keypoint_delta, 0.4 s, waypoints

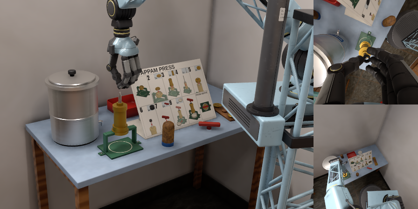R -117 480 1376, 1 100 0, 82 -1 -57, 17, tips 0 -17 175, 30 11 176, 0 23 179, -30 11 176. Camera 768, 1 38 92, 100 -3 0

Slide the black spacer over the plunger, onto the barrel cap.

R485505494510500491487500508t500509497i500500500m500486495r500500500
